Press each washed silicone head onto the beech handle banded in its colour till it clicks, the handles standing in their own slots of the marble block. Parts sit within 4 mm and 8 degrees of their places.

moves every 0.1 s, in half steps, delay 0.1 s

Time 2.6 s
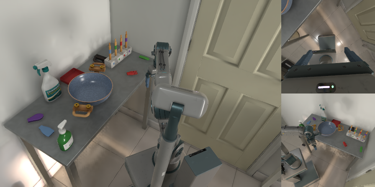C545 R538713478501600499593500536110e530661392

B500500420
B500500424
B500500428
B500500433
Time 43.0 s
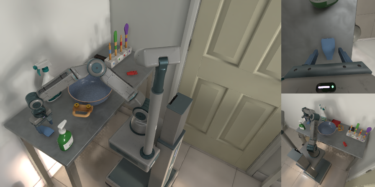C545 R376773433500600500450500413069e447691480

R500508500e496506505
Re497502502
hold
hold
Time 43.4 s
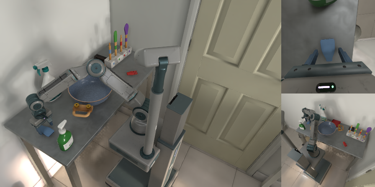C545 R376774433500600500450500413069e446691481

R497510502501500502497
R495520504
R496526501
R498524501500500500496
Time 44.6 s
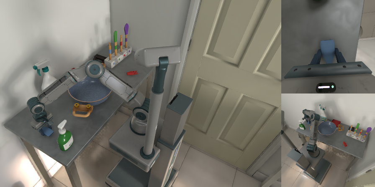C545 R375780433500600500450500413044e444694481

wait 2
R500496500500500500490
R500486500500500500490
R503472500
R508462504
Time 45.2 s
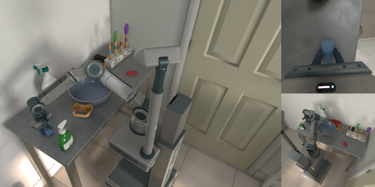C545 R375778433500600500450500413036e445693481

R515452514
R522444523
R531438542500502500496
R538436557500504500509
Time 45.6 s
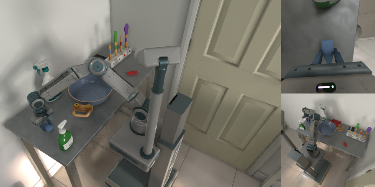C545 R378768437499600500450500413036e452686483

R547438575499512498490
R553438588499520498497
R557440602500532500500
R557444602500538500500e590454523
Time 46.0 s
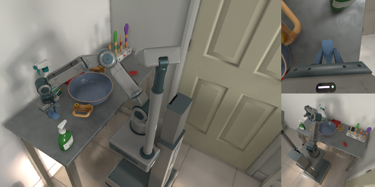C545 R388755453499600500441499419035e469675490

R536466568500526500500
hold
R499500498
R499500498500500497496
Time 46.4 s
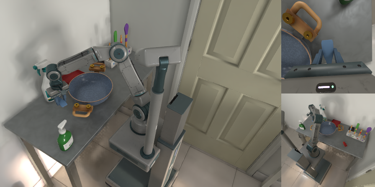C545 R394749464499600500429499429036e476671491

R501498502500500500509
R500502500500500500490
R500500497500500500490
R500500500
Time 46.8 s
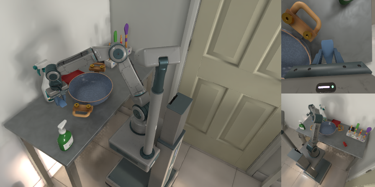C545 R394749464499600500430500429033e476671491

R500500500500500500503
hold
R500500500500500500497
R502494503
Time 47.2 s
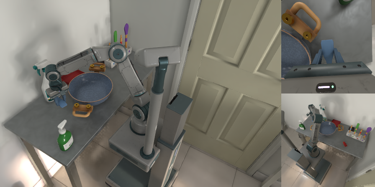C545 R394749464499600500429500429038e476671491

R506488508500502500500
R514482519500508500500
R524478535500518500500
R535472554500530500500
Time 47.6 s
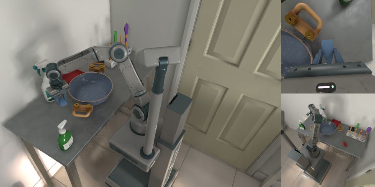C545 R396747467500600500427500432036e480669491

R545468569500540500496
R555468586500552500509
R561466601500564500500
R567464615502572506490
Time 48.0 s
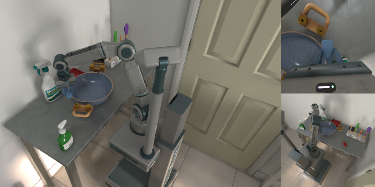C545 R405741483499600500409499458036e494663486

R567462622504578512497
R567462625507580522500
R562464629508580531500
R550468610511568534500
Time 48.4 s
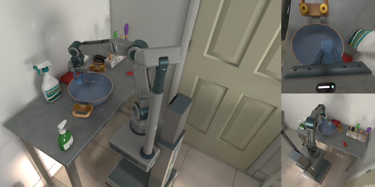C545 R418733508488599506402488513036e507658472

R527482562506536521500
R506494518503510508500
hold
R499500498502500499496
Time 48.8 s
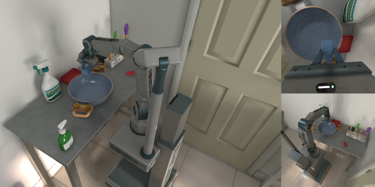C545 R423730519478597513410474535036e510658465

R500500497500500500509
hold
R500500500
hold
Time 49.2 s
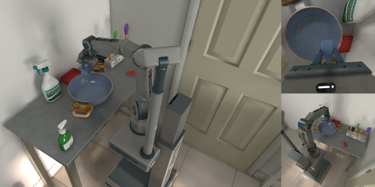C545 R423730519478597513410474535038e510657465

R502494503500502500507
R508486507498506501500
R521478524496518505500
R535472546496530511500
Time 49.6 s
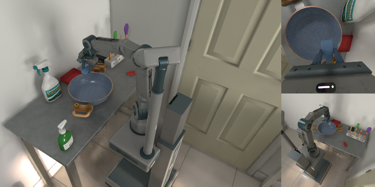C545 R424728520477597513411474538037e510657464

R547466572497544522500
R555462596499558536500
R557460612498566551500
R555460623498566564500
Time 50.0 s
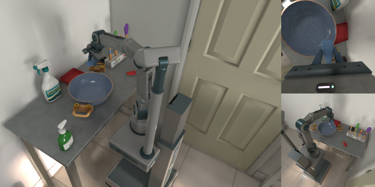C545 R434721536465591521436460566037e513657458

R552460629497562572500
R546458631493558578500
R541458634489552581500
R538462637484546585500
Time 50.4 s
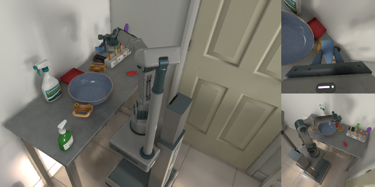C545 R444713563436566539495446584037e515657462

R532468636478540587500
R524474635477532590500
R515488619479522586500e507520620
R508506597483514578500
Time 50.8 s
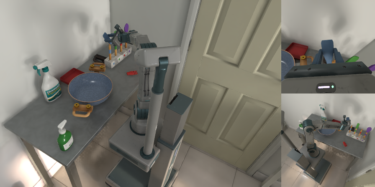C545 R450707590419529551544473586037e515659483

R503518563489508561500
R496522531494502539500
R494516509498500521500
hold
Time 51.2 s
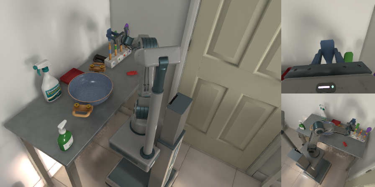C545 R450711602416502554554499584042e517664498

R497500500500500503490
R497498500500500500490
hold
hold
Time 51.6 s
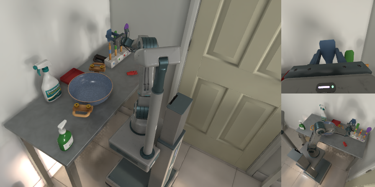C545 R450711602416500554554500584048e516664498

hold
hold
hold
R500504500
R500508497499498498500
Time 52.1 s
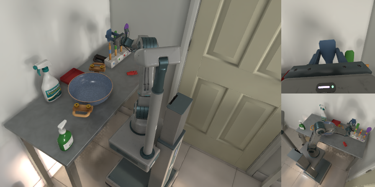C545 R450711602416500554554500584050e516664498

R500510497
R500510500
R500510500
R500510500
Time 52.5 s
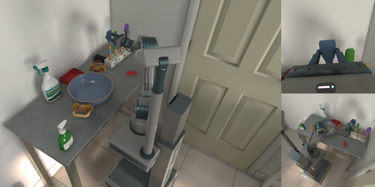C545 R450714602415501553553500585051e517664499

R500510500
R500512500
R500512500
R500512500
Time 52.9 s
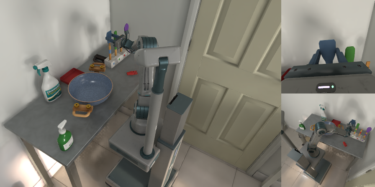C545 R450715602415500553553500585051e516665500

R498500501500500500500
R498500501499500498500
hold
hold
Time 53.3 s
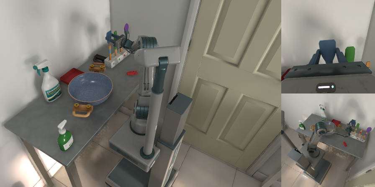C545 R449715602415500553553500585051e516665500

hold
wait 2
R500498500497500500500
R502496499496500498500
R502496499496500495500
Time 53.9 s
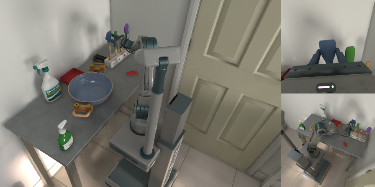C545 R449715602415501553553501585051e516664499

R503498500
R502504499498498497500
R500510500
R500512500500500500500
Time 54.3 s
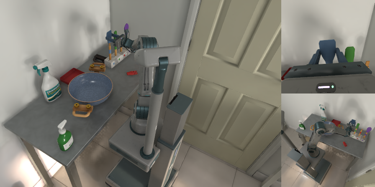C545 R450715601415505552553501585051e516664499

R500512500
hold
hold
R500500500
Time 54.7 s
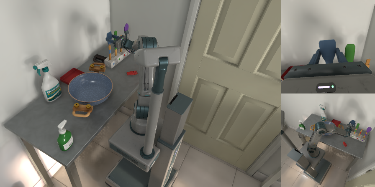C545 R450717601415504553553501585051e516665500

hold
R500502500
R500512500
R500522500
R500532500498500497500
R500534500496500495500
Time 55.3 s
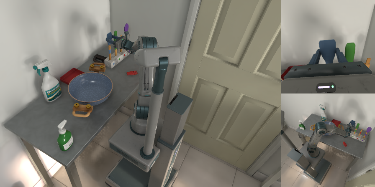C545 R450719601415504553553501585051e516665501

R500536500495500494500
R500532503
R500534503
R500536503
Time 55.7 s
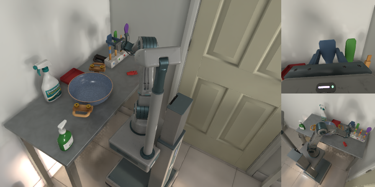C545 R450721601415504553553500585051e516666503

R498536504
hold
hold
R496520505494500495500
R496504505496500498510
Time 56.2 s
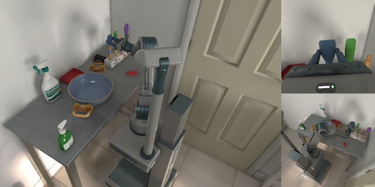C545 R450721601415503552552500585051e516666503

R498502504
R498502501
hold
hold
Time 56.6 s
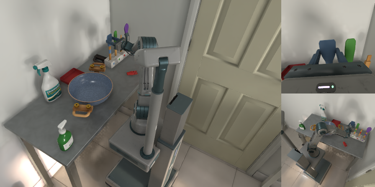C545 R450721601415504552553501585051e516666502

hold
hold
hold
R505500496
R511500492497500500500
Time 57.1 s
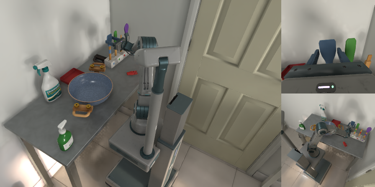C545 R450721601415505552552501585061e516666502

R519498486
R525492484494500499500
R529478486486500501500
R533466488473502500500
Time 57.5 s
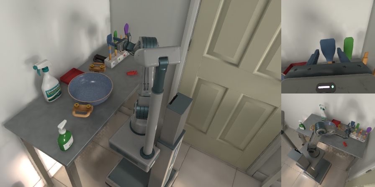C545 R455720598415508552553506585061e517664497

R547468490459504498500
R563482490445508497500
R572514493430514497500
R570544490422520496500
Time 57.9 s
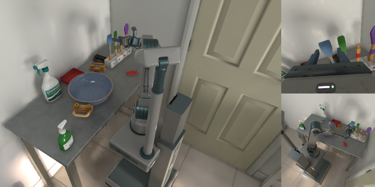C545 R467716597418528551558534574061e519661488

R562568486418526494500
R556576478418532494494
R548580471420540493500
R543582468423544491500
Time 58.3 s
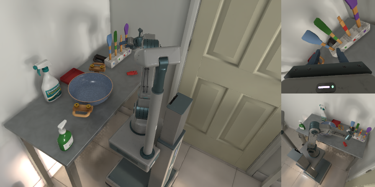C545 R479731593431559542572562530055e519660487

R541582464428550487500
R538582464431554485500
R536580461436558481500
R533582460439560479500
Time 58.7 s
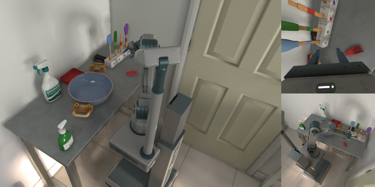C545 R487748585453583529579555472055e516661488

R530582463444564475500
R525580466450568473500
R521574472456568471500
R518564477464564472500
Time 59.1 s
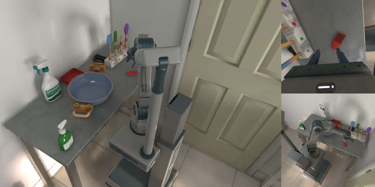C545 R492764578480597512561522424055e511663495

R513552488472554473500
R508540491480542477500
R505528494488528484500
R503516498494518489500
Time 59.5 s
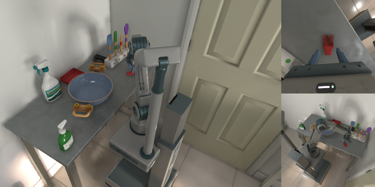C545 R495773576498600500536501407055e504666502

R502506499
R500502500499504498500
hold
hold
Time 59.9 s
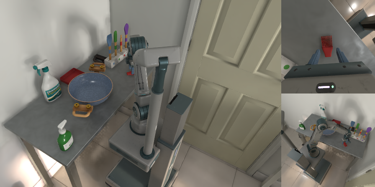C545 R495773576500600499532499405055e503667503

R498510501501500502497
R498522501501502502500
R498528501
R498526501500502500497
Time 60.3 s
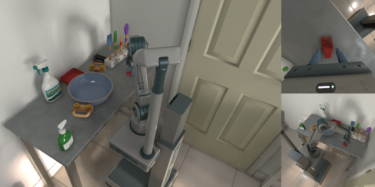C545 R495777576500600500531500405052e502668504

R500520500
R501516502
R500510500
R500504500
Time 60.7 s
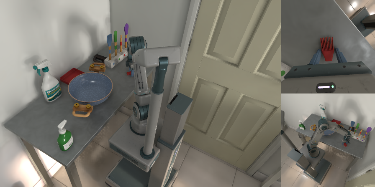C545 R495780576500600500531500405049e502669506

R500504500500500500481
hold
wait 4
R500494497
R501484494498498501500
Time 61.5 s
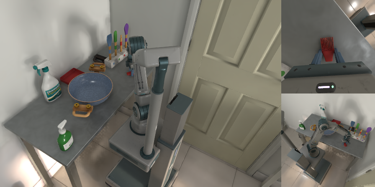C545 R495780576500600499531500405040e502669506

R502470499500494503500
R500460510505488506500
R499450528511476514500
R495442544517462520500
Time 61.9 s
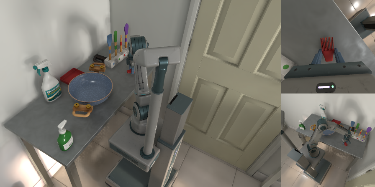C545 R494772578495600502540504408040e505667503

R492436559526448525500
R487430570536440531500
R485426574544434532500
R484424575552430529500
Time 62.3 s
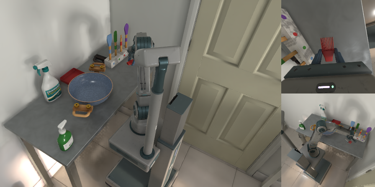C545 R492758591471594518568533435040e513665502

R480422573559432525500
R479420571565434523500e549504508
R477420570572440519500e550508513
R477418570575444516500
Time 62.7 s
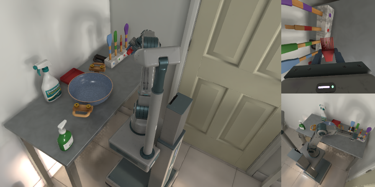C545 R488742606444574536578562493040e522666503

R472416566580450513500
R468416564583454510500
R466418561586462508500
R462420559588468507500
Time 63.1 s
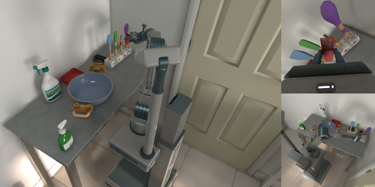C545 R481725620424544548565555552040e530670508

R457432555586476505500
R453448548582482503500
R458476537571490501500
R466498525558496501500
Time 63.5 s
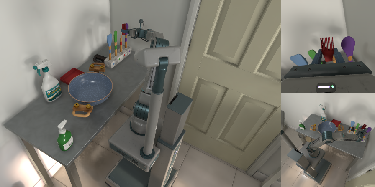C545 R472714630416512553554517582040e536676517

R479512516538498501500
R489512508524500499500
R494506502512500499500
hold
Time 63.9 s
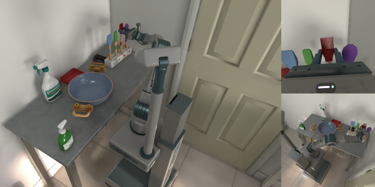C545 R469716632416501554554501584040e538680521

hold
R500500500500500500500
hold
R500502500
R500504500
R498506501501498502500
